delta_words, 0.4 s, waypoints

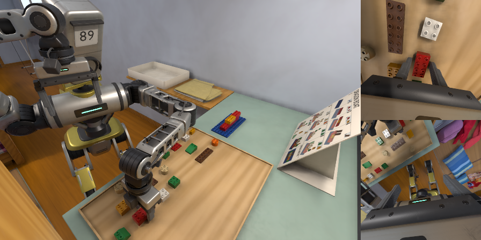R -288 244 436, 0 100 0, -83 0 -56, 110. L -104 534 298, 0 100 0, 76 0 -65, 46. Base. Camera 563, 1 56 83, 100 -1 0

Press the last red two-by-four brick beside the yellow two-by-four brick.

L down 1 close 40 B500500500
